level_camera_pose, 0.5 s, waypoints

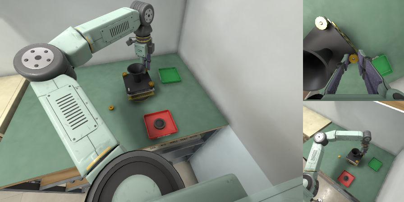R -35 401 535, 0 100 0, 38 0 93, 24. Base. Head -15 52. Camera 520, 0 79 62, 100 0 0
R491600384500600500538500593024 B500500500 E500500

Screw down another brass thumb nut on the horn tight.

R491600384500600500600500506015
